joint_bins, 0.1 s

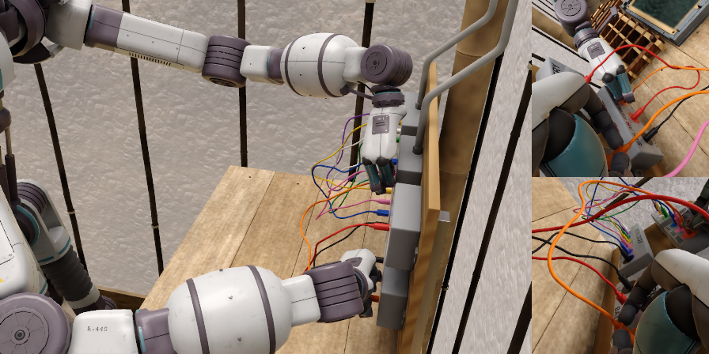R joints 43 44 -37 80 99 -50 -81, 768 -261 117, 44 20 -88, 19 93 31, 0, tips 26 43 134, 27 71 135, 9 55 78. L joints 76 11 -57 62 80 -79 -72, 811 -81 263, 29 3 -96, 30 95 12, 0, tips 27 -43 134, 27 -70 136, 9 -56 79. Torso joints 569. Base. Camera 571 -1038 872, -1 85 -52, 100 2 0

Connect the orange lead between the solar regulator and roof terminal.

127 129 128 129 128 128 128 2 128 128 128 128 128 128 128 128 128 128 128 128 129 127 128 129 1 128 129 128 128 128 128 128 128 128 128 128 128 128
